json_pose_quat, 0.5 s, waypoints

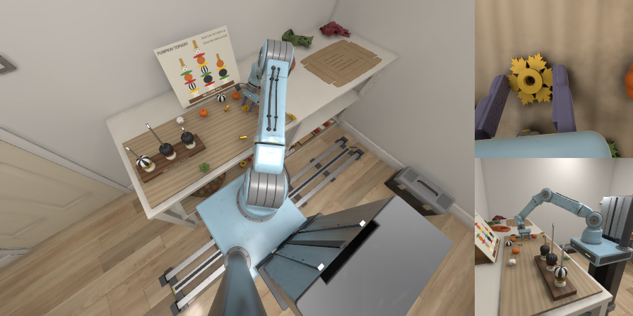R 539 -292 27, -6 55 -84, 99 11 0, 47. Camera -8 147 702, 37 -27 -89, -58 -81 0
{"arm": {"position": [0.539, -0.292, 0.027], "rotation": [0.213, -0.639, -0.714, -0.191], "gripper": 0.047}}

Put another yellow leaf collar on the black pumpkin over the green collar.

{"arm": {"position": [0.538, -0.286, 0.053], "gripper": 0.039}}
